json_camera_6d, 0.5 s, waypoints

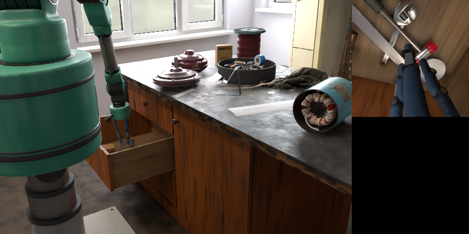R -262 121 1857, 11 91 41, 99 -12 2, 36. Camera 883, -4 -93 -35
{"arm": {"position": [-0.262, 0.121, 1.857], "rotation": [-0.069, -0.400, 0.914, 0.992, -0.125, 0.021], "gripper": 0.036}}

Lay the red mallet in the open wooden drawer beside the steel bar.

{"arm": {"position": [-0.296, 0.026, 1.800], "rotation": [-0.060, -0.365, 0.929, 0.997, -0.064, 0.039], "gripper": 0.095}}
